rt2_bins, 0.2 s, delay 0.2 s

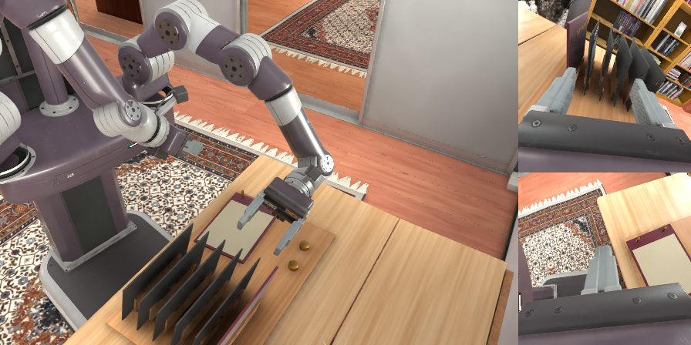R 303 124 165, -2 71 -71, 100 2 0, 0. L 543 81 104, 18 -98 -10, -94 -20 28, 76. Base. Camera 922 -336 741, -52 56 -65, 73 69 1

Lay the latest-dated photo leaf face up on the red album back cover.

0 128 128 128 128 128 128 254 115 115 121 127 128 127 187 128 128 128
